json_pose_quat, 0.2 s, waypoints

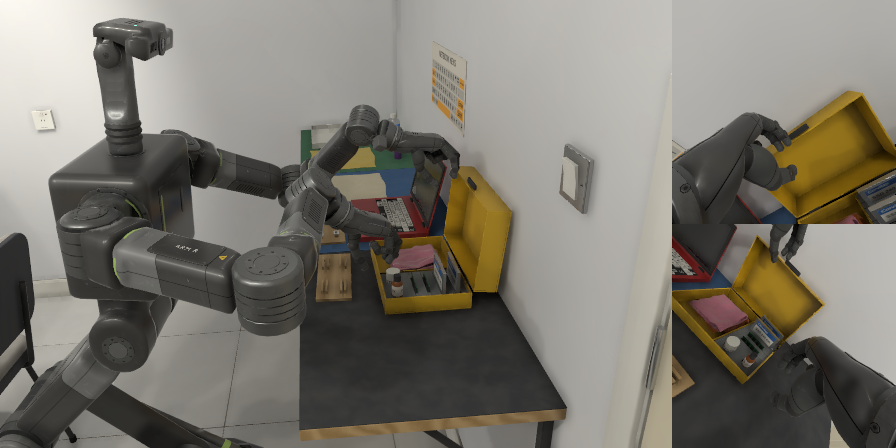R 484 6 159, 13 6 -99, 92 36 14, 35, tips 15 22 124, 24 72 125, 6 72 125, -10 40 66, -21 39 60. L 649 222 253, 45 1 -89, -89 -5 -45, 28, tips 15 -25 124, 24 -68 125, 6 -68 125, -10 -40 66, -21 -39 59. Base. Camera 464 -1029 713, -5 91 -41, 100 3 -5
{"right": {"position": [0.484, 0.006, 0.159], "rotation": [0.037, 0.560, 0.825, 0.063], "gripper": 0.035, "thumb": [0.015, 0.022, 0.124], "index": [0.024, 0.072, 0.125], "middle": [0.006, 0.072, 0.125], "ring": [-0.010, 0.040, 0.066], "little": [-0.021, 0.039, 0.060]}, "left": {"position": [0.649, 0.222, 0.253], "rotation": [0.164, -0.706, 0.670, -0.164], "gripper": 0.028, "thumb": [0.015, -0.025, 0.124], "index": [0.024, -0.068, 0.125], "middle": [0.006, -0.068, 0.125], "ring": [-0.010, -0.040, 0.066], "little": [-0.021, -0.039, 0.059]}, "base": [0.000, 0.000, 0.000]}

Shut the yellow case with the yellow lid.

{"right": {"position": [0.484, -0.051, 0.164], "rotation": [0.020, 0.583, 0.812, 0.032]}, "left": {"position": [0.682, 0.217, 0.262], "rotation": [0.176, -0.714, 0.658, -0.162], "middle": [0.006, -0.069, 0.125], "ring": [-0.010, -0.040, 0.065]}}
